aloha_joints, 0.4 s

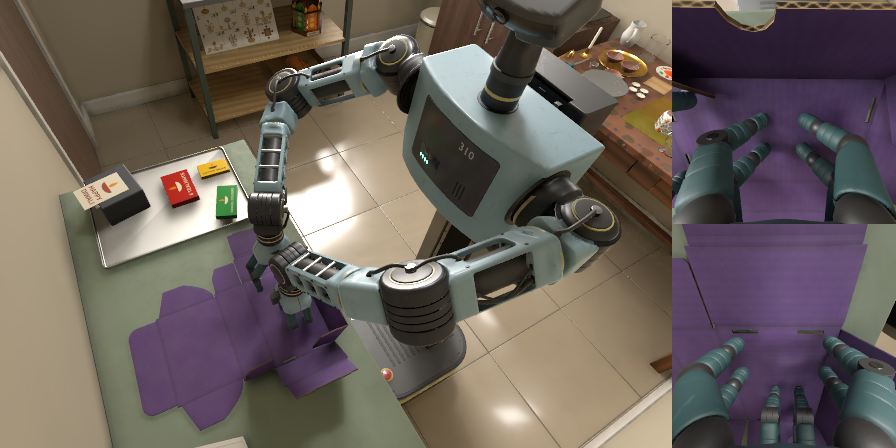R joints 54 42 -81 102 -116 71 61, 428 -114 829, 3 17 -98, -100 4 -2, 81, tips 18 -49 131, 19 48 131, -19 47 131, -19 -48 131. L joints 91 0 -129 80 -81 52 164, 428 -12 818, 0 0 -100, 4 100 0, 29, tips 19 22 131, 19 -22 131, -19 -23 131, -19 22 131. Torso joints 749. Base. Camera 586 358 1723, -33 -49 -81, -88 48 7
[1.581, 0.002, -2.253, 1.389, -1.411, 0.908, 2.855, 0.26, 0.019, 0.022, 0.131, 0.019, -0.022, 0.131, -0.019, -0.023, 0.131, -0.019, 0.022, 0.131, 0.943, 0.730, -1.413, 1.775, -2.017, 1.242, 1.071, 0.72, 0.018, -0.049, 0.131, 0.019, 0.048, 0.131, -0.019, 0.047, 0.131, -0.019, -0.048, 0.131, 0.749, 0.000, 0.000, 0.000]

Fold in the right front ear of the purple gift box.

[1.554, -0.008, -2.264, 1.360, -1.418, 0.895, 2.848, 0.27, 0.018, 0.021, 0.132, 0.019, -0.026, 0.132, -0.019, -0.025, 0.132, -0.019, 0.022, 0.131, 0.929, 0.725, -1.421, 1.793, -2.037, 1.237, 1.099, 0.73, 0.018, -0.049, 0.131, 0.019, 0.049, 0.131, -0.019, 0.049, 0.131, -0.019, -0.049, 0.131, 0.748, 0.000, 0.000, 0.000]
